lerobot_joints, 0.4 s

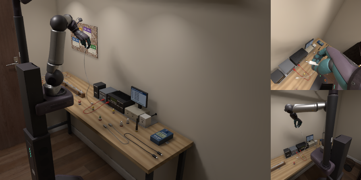R joints 42 10 97 95 132 -98 -47, 407 165 538, 28 10 -95, 28 -96 -2, 8, tips 15 36 125, 24 58 125, 7 59 125, -10 43 56, -22 42 51. Torso joints 844. Base. Camera -537 -1418 969, 62 67 -40, 74 -67 4
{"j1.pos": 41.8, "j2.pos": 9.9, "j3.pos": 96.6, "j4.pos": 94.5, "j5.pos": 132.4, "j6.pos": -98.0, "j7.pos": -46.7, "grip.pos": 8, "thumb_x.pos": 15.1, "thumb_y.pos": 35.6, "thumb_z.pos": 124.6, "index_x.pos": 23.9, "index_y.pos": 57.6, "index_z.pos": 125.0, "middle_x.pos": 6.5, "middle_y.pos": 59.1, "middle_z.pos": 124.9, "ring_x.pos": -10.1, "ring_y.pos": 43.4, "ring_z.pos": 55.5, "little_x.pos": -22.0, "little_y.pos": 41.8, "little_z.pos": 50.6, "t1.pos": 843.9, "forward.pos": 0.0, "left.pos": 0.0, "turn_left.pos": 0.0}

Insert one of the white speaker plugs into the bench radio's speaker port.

{"j1.pos": 51.3, "j2.pos": 11.7, "j3.pos": 96.7, "j4.pos": 112.8, "j5.pos": 133.1, "j6.pos": -89.4, "j7.pos": -28.7, "grip.pos": 0, "thumb_x.pos": 18.3, "thumb_y.pos": 56.7, "thumb_z.pos": 116.5, "index_x.pos": 21.5, "index_y.pos": 47.3, "index_z.pos": 121.1, "middle_x.pos": 5.9, "middle_y.pos": 49.3, "middle_z.pos": 120.3, "ring_x.pos": -10.0, "ring_y.pos": 42.9, "ring_z.pos": 55.5, "little_x.pos": -21.5, "little_y.pos": 41.6, "little_z.pos": 50.7, "t1.pos": 844.1, "forward.pos": -0.1, "left.pos": 0.0, "turn_left.pos": 0.0}
